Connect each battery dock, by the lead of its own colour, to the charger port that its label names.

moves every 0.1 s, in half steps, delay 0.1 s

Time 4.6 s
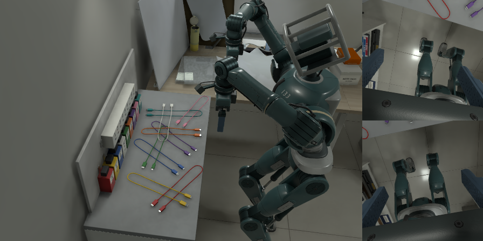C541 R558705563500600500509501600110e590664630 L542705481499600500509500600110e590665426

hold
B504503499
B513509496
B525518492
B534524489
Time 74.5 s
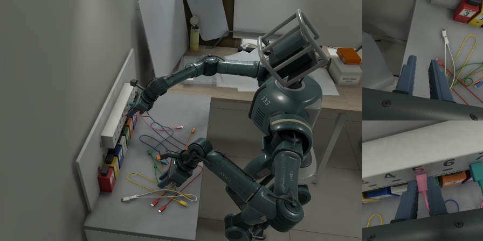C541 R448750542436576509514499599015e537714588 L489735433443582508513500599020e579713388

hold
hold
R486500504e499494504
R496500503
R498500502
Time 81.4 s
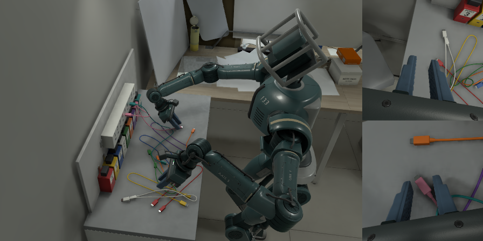C541 R505796573557582491485500401031e543733602 L489736433443582508513500599020e579712388

hold
hold
R500500500500500500469
hold
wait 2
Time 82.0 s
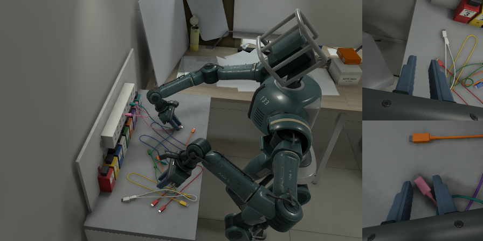C541 R505797573557582491485500401030e543734602 L489736433443582508513500599020e579712388

hold
hold
hold
hold
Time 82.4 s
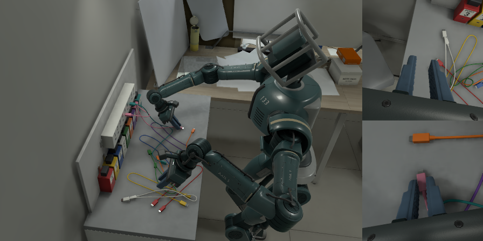C541 R505797573557582491485500401012e543734602 L489736433443582508513500599020e579712388

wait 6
R500484500
R500466500500504500500
R498454502500514500500
R497452504500526500500
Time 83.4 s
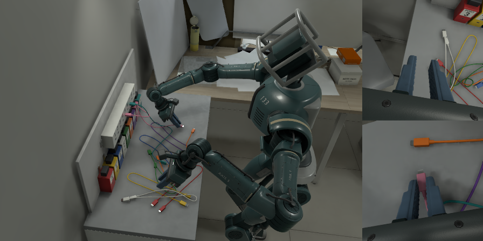C541 R505791573556582489481500402012e543731605 L489736433443582508513500599020e579712388

R495460505500534500500e509478535
R494470503500538498500
R494476503500540498500
R495478505500540500500
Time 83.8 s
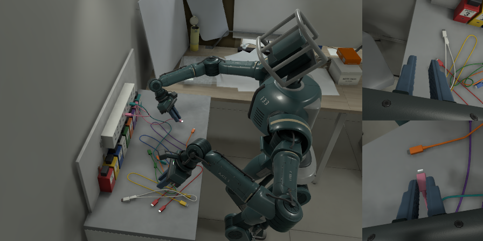C541 R504784574552581474455500411012e546728612 L489736433443582508513500599020e579713388

R495480505500540500500
R495480505500538498500
R493480505500538498500
R493480505500540500500
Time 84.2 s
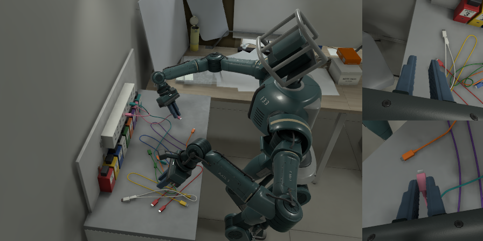C541 R503780575544581462434500425012e549728618 L489736433443582508513500599020e579713388

R493480505500540500500
R493480507498538500500e527492537
R491482507498538500500e527488535
R489482508500540500500
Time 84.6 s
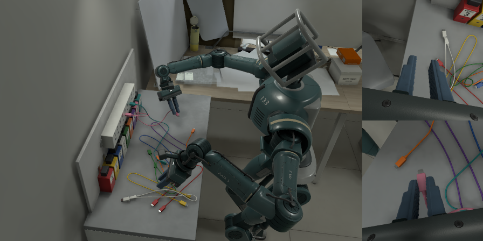C541 R501776576531581450415500447012e555727626 L489736433443582508513500599020e579712388

R489482508500540500500
R489482508500538500500
R491484507500538500500
R491484507498538500500
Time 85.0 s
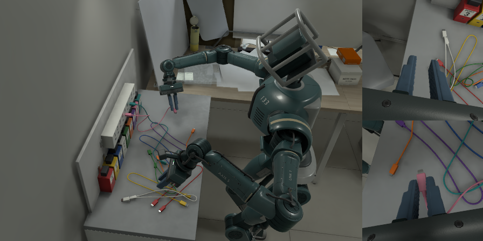C541 R498772578513581443403500477012e562725634 L489736433443582508513500599020e579712388

R489484510498538500500
R487484510500540498500
R487484508500540498500
R487484508500538500500e525482521
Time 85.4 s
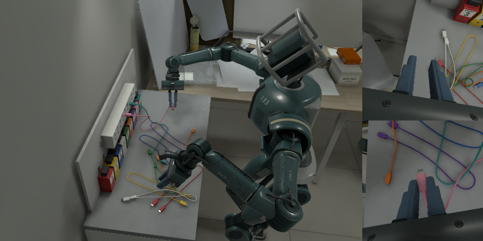C541 R496768580497580441400500506012e568724639 L489736433443582508513500599020e579712388

R487484508500538502500
R485486510500538500500
R485488510498538500500
R483490510498540500500
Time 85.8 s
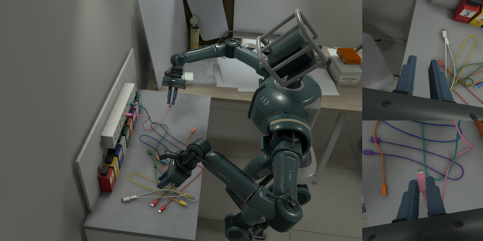C541 R493765582482580443405500530012e572721642 L489736433443582508513500599020e579712388

R481492509500540500500
R481494509500540500500
R481498509500538500500
R481502509500538500500
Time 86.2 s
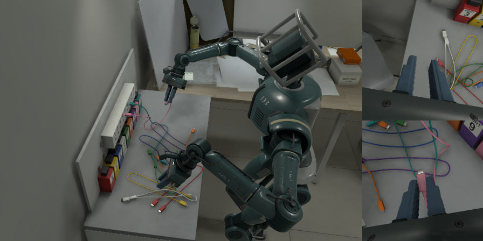C541 R489764584466580451418500557012e575720644 L489736433443582508513500599020e579712388

R479504509500540500500
R481504507500540500500
R481508507500540500500e496486499
R482512504500540500500e494490497
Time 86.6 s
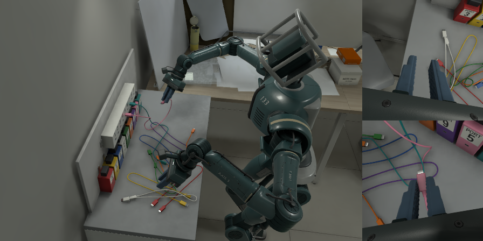C541 R484765586452580464440500580012e575718644 L489736433443582508513500599020e579712388

R482512504500540500500e489500493
R484514504500538500500e487504492
R484514504498540502500e485502490
R484516504498540502500e480504487
